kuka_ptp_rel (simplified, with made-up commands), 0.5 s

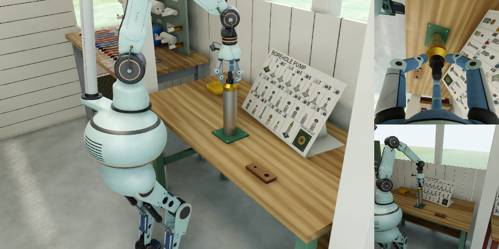R joints 43 5 121 8 49 -16, 275 -252 268, 0 0 -100, 86 -52 0, 40, tips 0 -28 147, 25 14 147, -24 14 146. Torso joints 274. Base. Camera -880 -1169 880, 61 62 -49, 69 -72 -6

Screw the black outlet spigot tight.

PTP_REL {A1 -0.04, A2 -0.01, A3 0.03, A4 -0.14, A5 -0.10, A6 -53.22}
GRIP(40.9)
